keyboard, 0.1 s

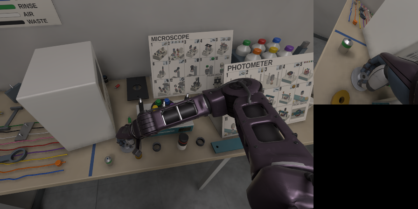R -119 549 279, 1 100 0, -93 0 36, 16, tips 13 24 105, 20 53 105, 5 54 105, -9 36 47, -18 35 42. Base. Head -12 48. Camera 564, 0 74 67, 100 0 0

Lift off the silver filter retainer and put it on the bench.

> x15 thumb -1 -4 1 index 1 2 0 middle 0 2 0
